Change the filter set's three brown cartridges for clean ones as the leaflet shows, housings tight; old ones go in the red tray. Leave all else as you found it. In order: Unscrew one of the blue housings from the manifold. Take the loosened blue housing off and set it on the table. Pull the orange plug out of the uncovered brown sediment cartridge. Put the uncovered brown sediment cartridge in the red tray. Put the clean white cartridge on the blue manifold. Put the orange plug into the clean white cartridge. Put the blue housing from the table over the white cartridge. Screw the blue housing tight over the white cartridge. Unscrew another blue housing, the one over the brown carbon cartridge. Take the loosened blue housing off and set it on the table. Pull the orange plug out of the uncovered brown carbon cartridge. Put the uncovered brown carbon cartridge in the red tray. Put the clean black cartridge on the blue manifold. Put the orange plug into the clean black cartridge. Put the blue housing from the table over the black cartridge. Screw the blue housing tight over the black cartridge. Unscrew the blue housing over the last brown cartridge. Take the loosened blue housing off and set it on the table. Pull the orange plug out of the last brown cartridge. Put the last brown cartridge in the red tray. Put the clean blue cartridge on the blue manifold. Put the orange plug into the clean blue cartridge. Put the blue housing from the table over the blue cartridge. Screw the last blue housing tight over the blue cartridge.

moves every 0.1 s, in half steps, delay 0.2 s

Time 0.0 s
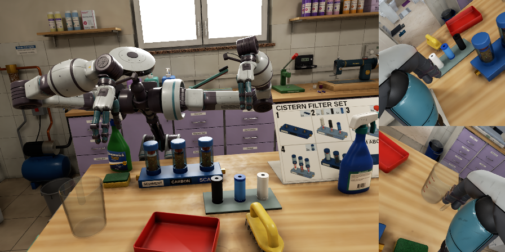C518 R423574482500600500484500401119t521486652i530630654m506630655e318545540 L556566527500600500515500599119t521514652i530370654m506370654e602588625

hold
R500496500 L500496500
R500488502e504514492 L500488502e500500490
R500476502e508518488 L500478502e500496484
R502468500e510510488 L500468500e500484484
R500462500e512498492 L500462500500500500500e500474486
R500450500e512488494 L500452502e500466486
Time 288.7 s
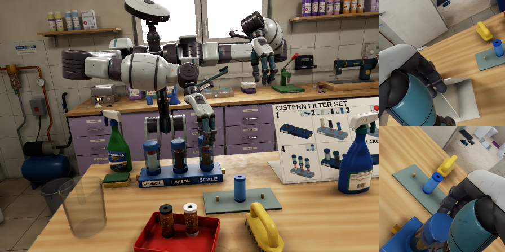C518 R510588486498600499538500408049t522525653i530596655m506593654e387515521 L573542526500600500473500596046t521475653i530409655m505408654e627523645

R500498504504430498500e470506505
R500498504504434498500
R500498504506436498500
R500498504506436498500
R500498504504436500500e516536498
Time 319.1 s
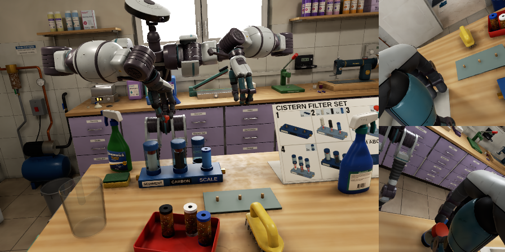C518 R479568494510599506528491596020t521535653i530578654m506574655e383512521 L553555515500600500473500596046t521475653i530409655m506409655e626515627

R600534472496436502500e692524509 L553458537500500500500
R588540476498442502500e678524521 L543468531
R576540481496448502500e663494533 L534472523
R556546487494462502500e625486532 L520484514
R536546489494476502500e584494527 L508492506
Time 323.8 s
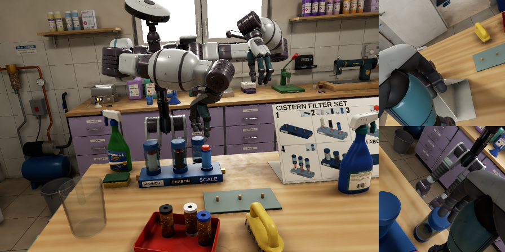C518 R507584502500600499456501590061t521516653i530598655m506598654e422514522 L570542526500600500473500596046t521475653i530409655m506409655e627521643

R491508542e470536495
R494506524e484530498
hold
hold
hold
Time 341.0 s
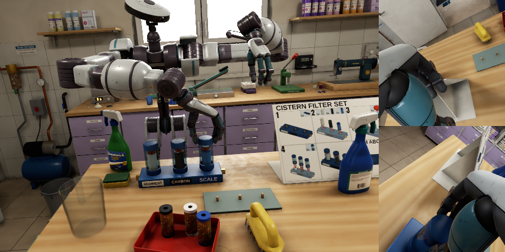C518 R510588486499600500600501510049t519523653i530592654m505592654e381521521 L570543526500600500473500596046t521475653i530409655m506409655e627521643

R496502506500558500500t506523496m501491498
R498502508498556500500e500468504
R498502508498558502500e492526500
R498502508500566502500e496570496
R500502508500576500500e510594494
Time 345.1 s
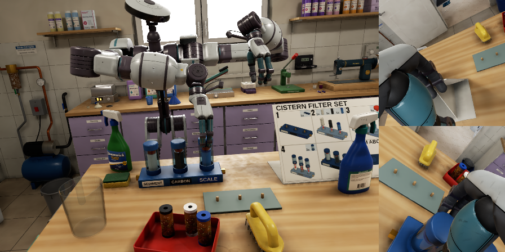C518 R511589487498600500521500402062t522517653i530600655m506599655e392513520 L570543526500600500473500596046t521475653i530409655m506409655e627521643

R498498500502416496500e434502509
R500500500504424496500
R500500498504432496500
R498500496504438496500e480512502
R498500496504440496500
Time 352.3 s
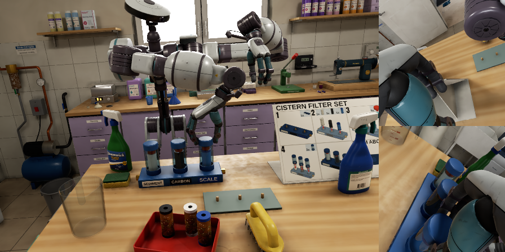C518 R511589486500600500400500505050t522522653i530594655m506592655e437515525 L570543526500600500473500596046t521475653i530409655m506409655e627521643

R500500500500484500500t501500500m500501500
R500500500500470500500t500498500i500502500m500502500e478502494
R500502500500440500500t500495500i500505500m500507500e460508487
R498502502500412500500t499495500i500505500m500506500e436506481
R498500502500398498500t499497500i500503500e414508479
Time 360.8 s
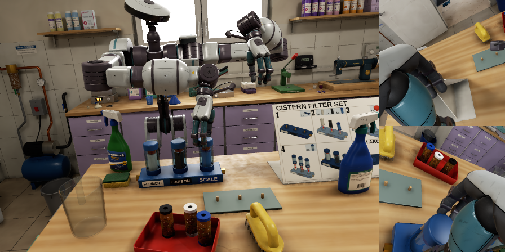C518 R511590486500600500458500409052t518521653i531595655m505592655e408527520 L570543526500600500473500596046t521475653i530409655m506409655e627521643

R502476500t502493500i499506500m501507500
R500456502500498500500t502492500i499509499m501511499
R498434504500494500500t501491500i499509499m501511499e490460498
R490418512502484500500t501490501i500509500m500510500e474422498
R477408530502462500500t500489500i500509500m500509500e440404501
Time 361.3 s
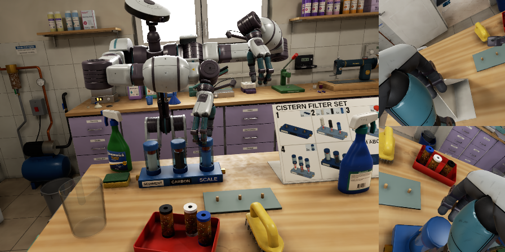C518 R511583486500600499459499409069t521514653i530603655m505603654e407522520 L570543526500600500473500596046t521475653i530409655m506409655e627521643

R465408547500444500500t500489500i500510500m500510500e408420504
R457418557502434500500t500492500m500508500e392446508
R455426559502430500500e390464514
R461428555502432500500e394490516
R465438551504438500500
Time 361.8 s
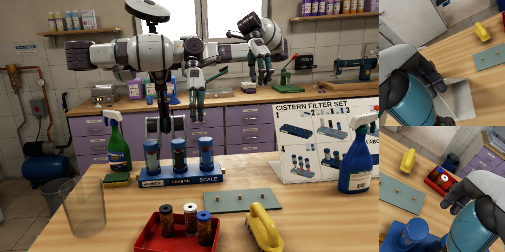C518 R505563495499600499494499400097t521499653i530617655m505616654e391506521 L570543526500600500473500596046t521475653i530409655m506409655e627521643

R469450545504446500500
R473454536502454498500
R478464528502462498500
R484474520504472500500
R492488510504486500500
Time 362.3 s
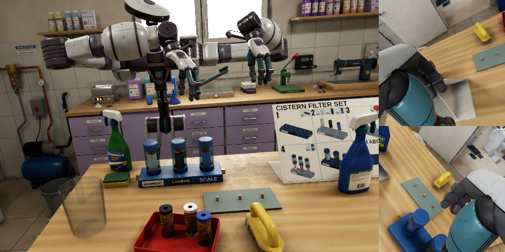C518 R496547508499600499546499411100t521498653i530617655m505618655e369503526 L570543526500600500473500596046t521475653i530409655m506409655e627521643

R498496502
hold
R500500500500500500500
hold
hold
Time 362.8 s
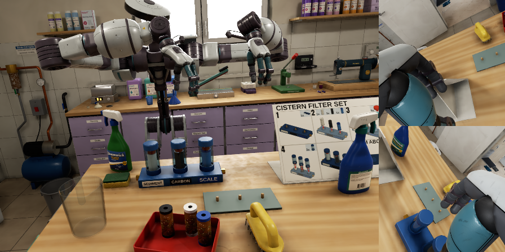C518 R494543510500600500557500418100t521498653i530617655m505618655e364504527 L570543526500600500473500596046t521475653i530409655m506409655e627521643

hold
hold
hold
hold
hold
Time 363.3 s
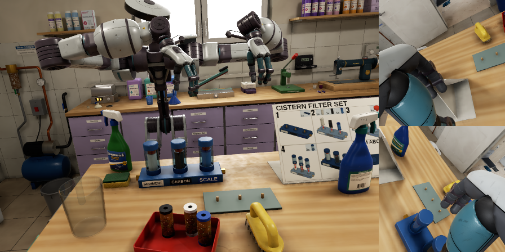C518 R494543511500600500557500418100t521498653i530617655m505618655e364504527 L570543526500600500473500596046t521475653i530409655m506409655e627521643

hold
hold
hold
hold
hold
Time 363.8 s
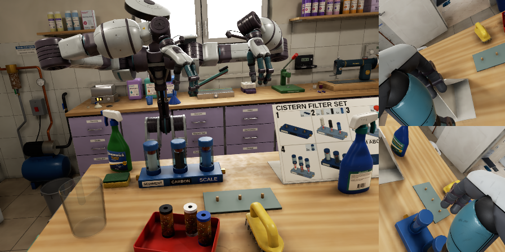C518 R494543510500600500557500418100t521498653i530617655m505618655e364504527 L570543526500600500473500596046t521475653i530409655m506409655e627521643

done
